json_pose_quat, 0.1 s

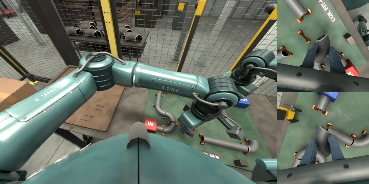R 412 -407 81, 7 -15 -99, -91 -42 0, 28. L 263 -187 81, 0 0 -100, -43 90 0, 28. Base. Head 0 49. Camera 107 0 471, 66 0 -75, 0 -100 0
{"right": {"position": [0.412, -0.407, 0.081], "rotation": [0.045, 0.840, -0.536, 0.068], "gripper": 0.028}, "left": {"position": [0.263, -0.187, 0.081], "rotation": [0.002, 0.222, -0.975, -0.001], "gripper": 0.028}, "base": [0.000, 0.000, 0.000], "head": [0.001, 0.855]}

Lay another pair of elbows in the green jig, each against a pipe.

{"right": {"gripper": 0.001}, "left": {"gripper": 0.001}, "base": [-0.009, -0.029, 0.037]}
